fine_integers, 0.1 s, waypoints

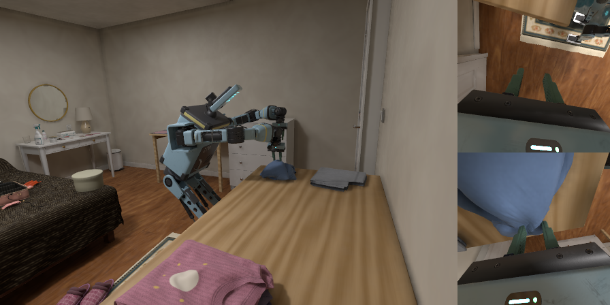R 570 107 866, 1 26 -97, -100 0 -1, 32. L 512 378 959, 0 -17 -99, -100 0 0, 40. Base. Camera 1000 -1531 1333, -43 87 -24, 90 43 -4
56986,10698,86626,-20758,20791,2599,3188,51227,37841,95896,21328,-21371,1785,4026,0,0,0

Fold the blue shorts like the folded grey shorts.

56990,10701,86634,-20762,20790,2620,2582,51224,37842,95895,21327,-21372,1785,4026,-16,-39,0
